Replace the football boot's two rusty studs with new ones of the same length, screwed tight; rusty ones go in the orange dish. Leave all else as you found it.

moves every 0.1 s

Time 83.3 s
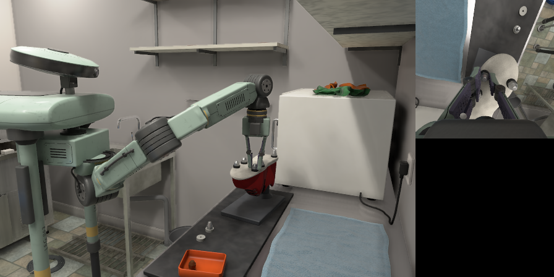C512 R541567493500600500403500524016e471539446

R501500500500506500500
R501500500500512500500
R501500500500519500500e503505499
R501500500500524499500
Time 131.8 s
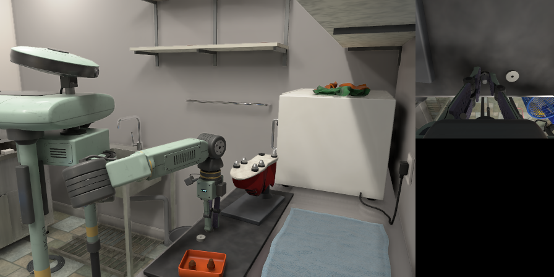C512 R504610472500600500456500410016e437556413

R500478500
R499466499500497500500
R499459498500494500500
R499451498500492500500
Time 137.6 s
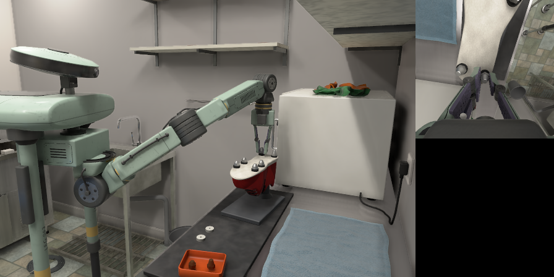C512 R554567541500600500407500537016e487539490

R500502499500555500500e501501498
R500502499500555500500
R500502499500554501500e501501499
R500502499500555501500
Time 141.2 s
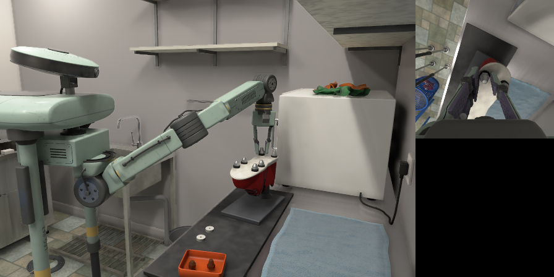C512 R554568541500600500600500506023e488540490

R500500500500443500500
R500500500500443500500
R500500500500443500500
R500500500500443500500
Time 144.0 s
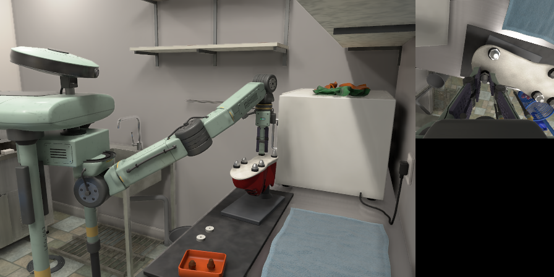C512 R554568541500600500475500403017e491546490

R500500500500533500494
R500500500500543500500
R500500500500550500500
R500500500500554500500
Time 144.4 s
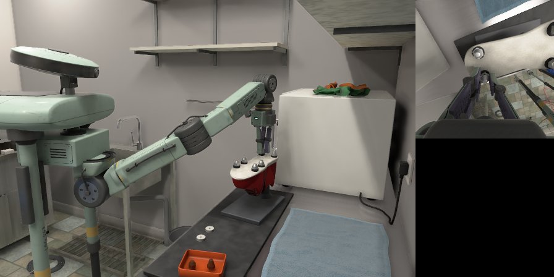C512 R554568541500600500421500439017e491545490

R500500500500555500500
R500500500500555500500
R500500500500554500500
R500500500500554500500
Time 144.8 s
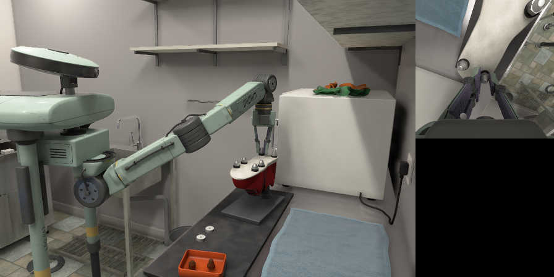C512 R554568541500600500401500514017e490544489

R500500500500556500500
R500500500499555500500
R500500500500555500500
R500500500500556500500
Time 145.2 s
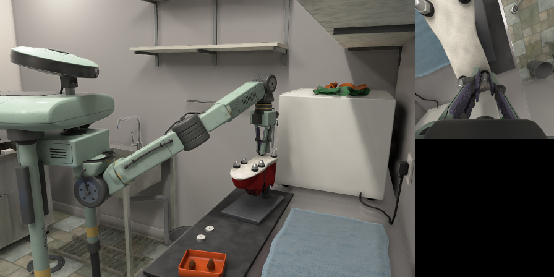C512 R554568541500600500442500582017e489542489

R500500500500556500500
R500500500500555500500
R500500500500556500500
R500500500500555500500
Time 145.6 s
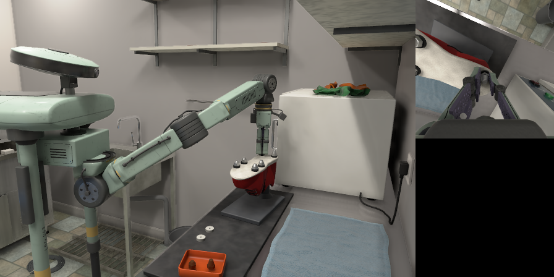C512 R554568541500600500519500598017e488541490

R500500500500554500500
R500500500500554500500
R500500500500556500500
R500500500500556500500e500500501
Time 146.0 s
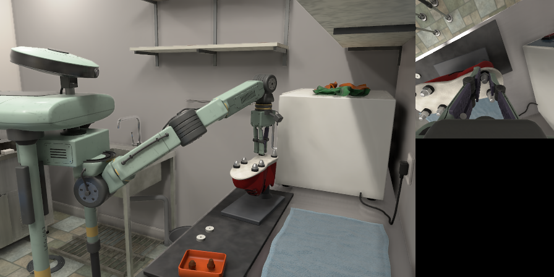C512 R554568541500600500584500555017e487539490

R500500500500556500500
R500500500500556500500e501501500
R500500500500555500500
R500500500500549500500e501501500
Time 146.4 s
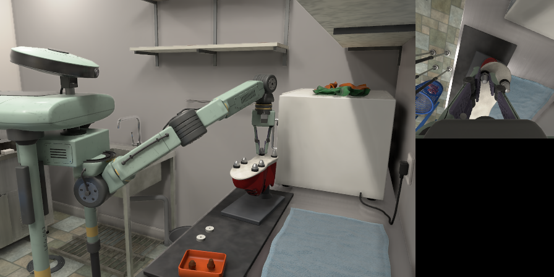C512 R554568541500600500599500488017e487539490

R500500500500543500500
R500500500500533500500
R500500500500522500510
R500500500500512500507
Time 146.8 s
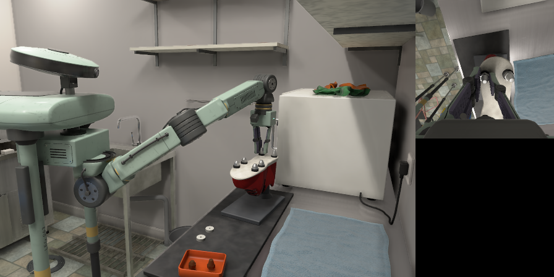C512 R554568541500600500580500440019e487539490

hold
hold
hold
hold
R500500500500486500500
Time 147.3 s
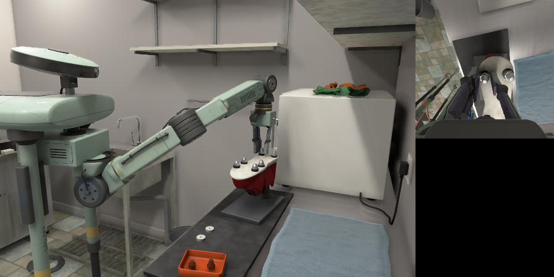C512 R554568541500600500580500440024e487538490

R500500500500470500500
R500500500500457500500
R500500500500450500500
R500500500500449500500
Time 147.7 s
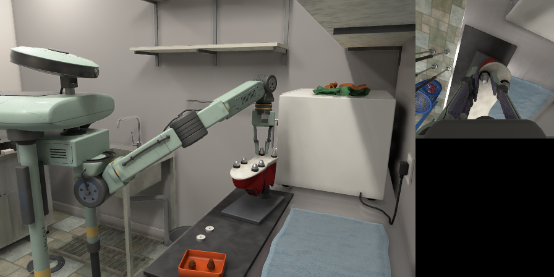C512 R554568541500600500600500499024e487540490

R500500500500447500500
R500500500500446500500
R500500500500448500500
R500500500500447500500
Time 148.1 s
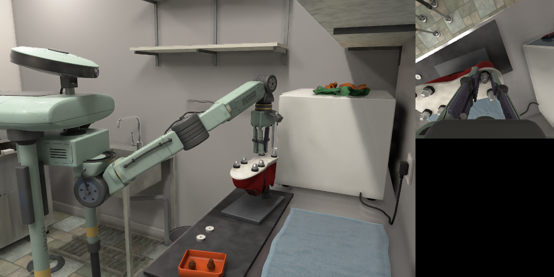C512 R554568541500600500572500570024e489542490

R500500500500446500500
R500500500500447500500
R500500500500447500500
R500500500500446500500
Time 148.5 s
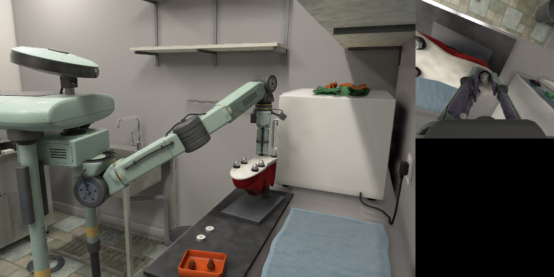C512 R554568541500600500512500599024e490544490

R500500500500447500500
R500500500500446500500
R500500500500447500500
R500501500500447500500
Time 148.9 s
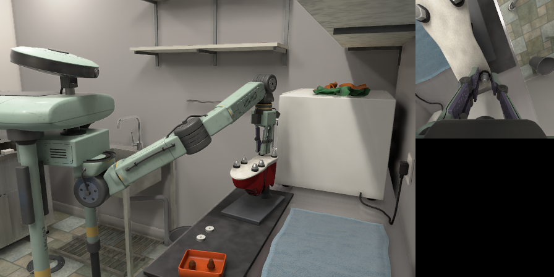C512 R554568541500600500432500573024e490545490

R500500500500446500500
R500500500500447500500
R500500500500447500500
R500500500500447500500
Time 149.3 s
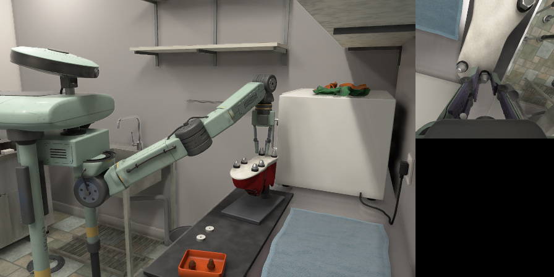C512 R554568541500600500401500515024e491546490

R500500500500446500500
R500500500500447500500
R500500500500447500500
R500500500500447500500e499498500
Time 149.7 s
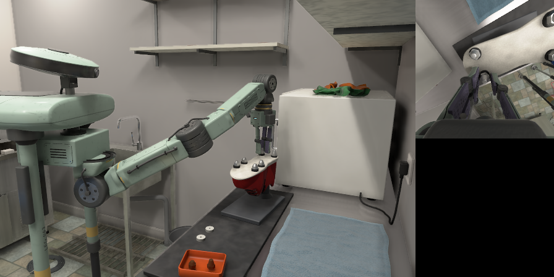C512 R554568541500600500425500434024e492547490

R500500500500448500500
R500499500500452500500
R500500500500461500500
R501500500500472500500
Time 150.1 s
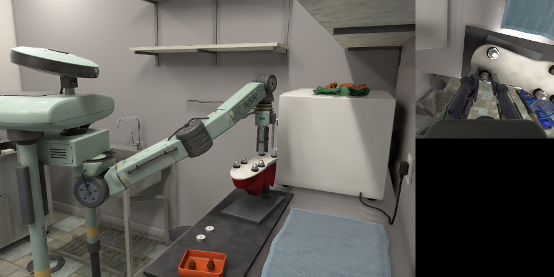C512 R554568541500600500480500402024e492547490

R500500500500482500488
R500500501500492500500e499498500
R500500500500500500500
R500500500500507500500
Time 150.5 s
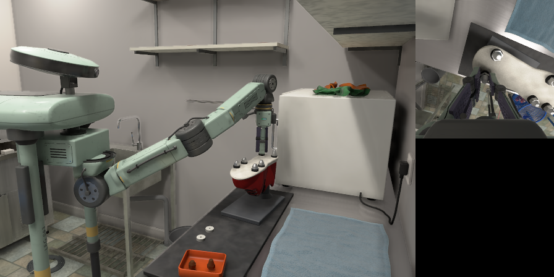C512 R554568541500600500489500401017e492547490

R500500500500513500500
R500500500500523500500
R500500500500533500494
R500500500500544500500
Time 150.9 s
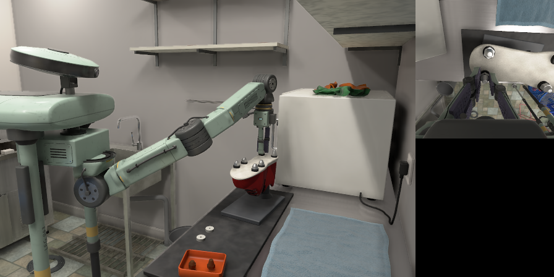C512 R554568541500600500453500412017e491546490

R500500500500552500500
R500500500500556500500
R500500500500554500500
R500500500500555500500
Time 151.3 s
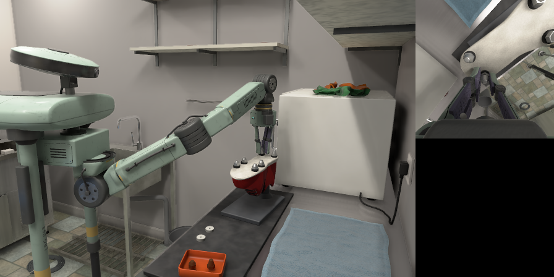C512 R554568541500600500407500464017e491545489

R500500500500555500500
R500500500500557500500
R500500500500556500500
R500500500500554500500
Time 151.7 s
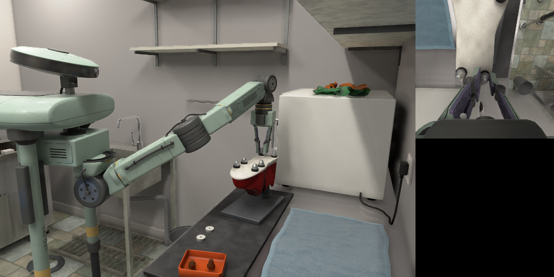C512 R554568541500600500414500551017e490544489

R500500500499556500500
R500500500499556500500
R500500500500556500500
R500500500500556500500
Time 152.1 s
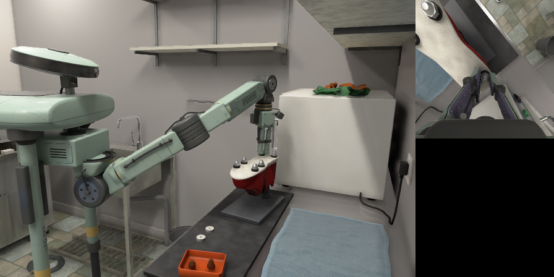C512 R554568541500600500477500597017e489542489

R500500500500556500500
R500500500500555500500
R500500500500556500500
R500500500500556500500
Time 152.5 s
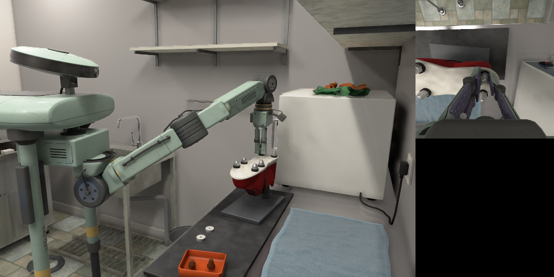C512 R554568541500600500555500583017e488540490

R500500500500555500500
R500500500500555500500
R500500500500556500500e500500501
R500500500500556500500
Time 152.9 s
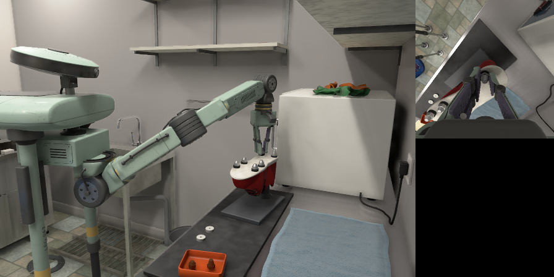C512 R554568541500600500598500518017e487539490

R500500500500555500500e501500500
R500500500500550500500
R500500500500543500500e502501501
R500500500500533500500
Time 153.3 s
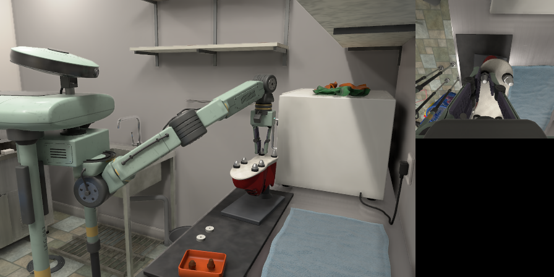C512 R554568541500600500587500451017e487539490

R500500500500522500510
R500500500500511500507
hold
hold
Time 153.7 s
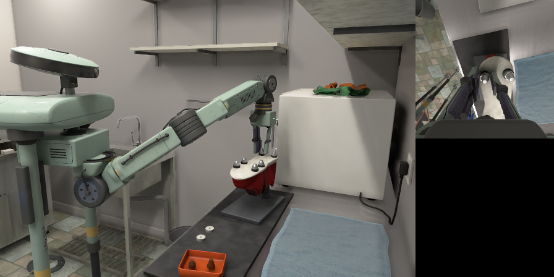C512 R554568541500600500579500439024e487539490

R500500500500500500500
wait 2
R500500500500486500500
R500500500500470500500
R500500500500458500500
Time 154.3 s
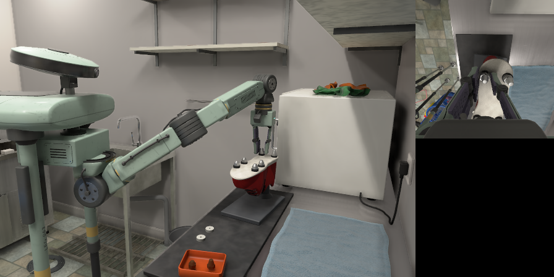C512 R554568541500600500593500463024e487539490

R500500500500451500500
R500500500500448500500
R500500500500447500500
R500500500500446500500
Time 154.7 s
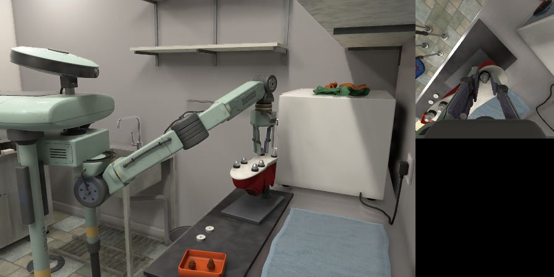C512 R554568541500600500593500537024e488541489

R500500500500446500500
R500500500500447500500
R500500500500446500500
R500500500500446500500
